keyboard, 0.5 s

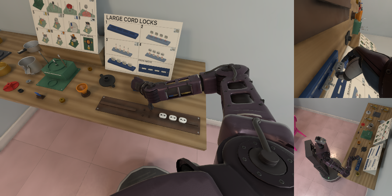R -36 511 455, 20 60 77, -97 0 25, 19, tips 13 17 104, 13 61 105, 6 37 57, -8 35 50, -18 34 45. Base. Head -22 54. Camera 550, 0 81 58, 100 0 0

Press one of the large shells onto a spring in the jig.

> f7 x15 thumb 0 3 0 index 0 -2 0 middle 0 0 -1
